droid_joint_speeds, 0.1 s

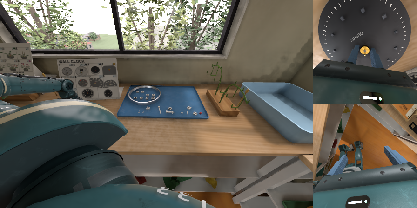R joints 153 58 -115 100 -53 114 -137, 349 -312 403, 0 0 -100, 0 -100 0, 110. L joints 65 125 -98 91 105 -61 137, 98 679 43, 0 1 -100, 7 100 1, 34. Torso joints 329. Base. Head 45 38. Camera 90 61 489, 56 56 -62, 71 -71 0

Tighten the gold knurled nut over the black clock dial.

[0.00, 0.00, 0.00, -0.01, 0.00, 0.01, 0.00, 0.00, 0.05, -0.01, 0.00, -0.02, -0.03, -0.05, 1.22, 0.69, -0.004, 0.000, 0.000, 0.00, 0.00, 0.00]
